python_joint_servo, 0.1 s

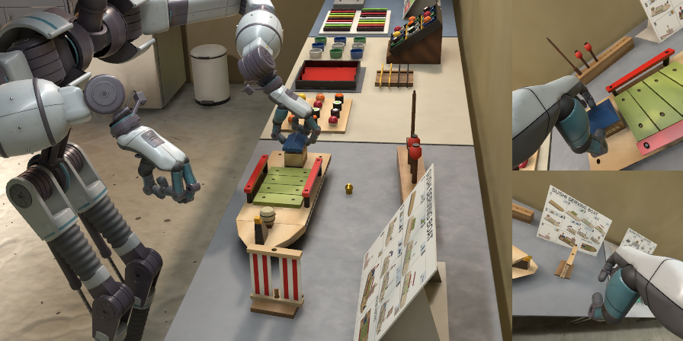R joints 125 98 -96 134 -116 71 -128, 528 -465 283, 1 0 -100, 98 -21 1, 16, tips 24 32 133, 26 84 135, 9 54 93. L joints 111 60 -105 133 42 -74 88, 592 194 127, -3 -1 -100, -99 -10 3, 33, tips 23 -22 139, 24 -94 140, 9 -56 79. Torso joints 482. Base. Camera 1179 -1624 1000, -33 83 -45, 94 34 -6
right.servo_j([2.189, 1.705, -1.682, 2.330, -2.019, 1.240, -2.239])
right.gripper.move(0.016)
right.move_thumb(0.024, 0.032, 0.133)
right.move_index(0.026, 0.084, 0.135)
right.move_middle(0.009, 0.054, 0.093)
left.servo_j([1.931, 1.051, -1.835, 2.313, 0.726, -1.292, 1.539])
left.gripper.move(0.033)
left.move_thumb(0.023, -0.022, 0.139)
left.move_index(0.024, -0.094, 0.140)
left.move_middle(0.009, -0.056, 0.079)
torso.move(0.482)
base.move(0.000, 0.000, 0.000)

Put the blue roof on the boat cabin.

left.servo_j([1.920, 1.050, -1.837, 2.309, 0.715, -1.288, 1.542])
left.gripper.move(0.017)
left.move_thumb(0.024, -0.035, 0.137)
left.move_index(0.025, -0.081, 0.137)
